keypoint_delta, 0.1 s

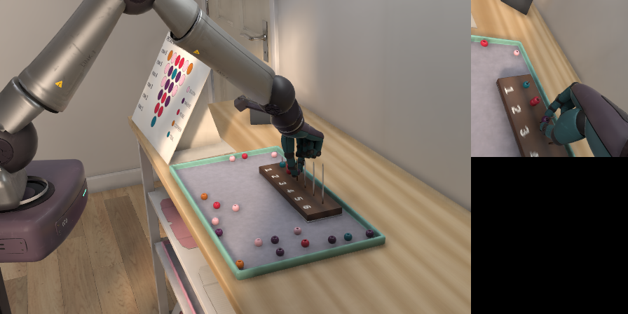R 110 542 1205, 0 100 0, 55 0 83, 3, tips 15 34 124, 16 60 125, 7 45 63, -10 42 56, -22 42 50. Camera 598, -2 39 92, 100 5 0

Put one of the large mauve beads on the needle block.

R500513500500500500500500500t500499500i500501500m500500500r500500500l500500500
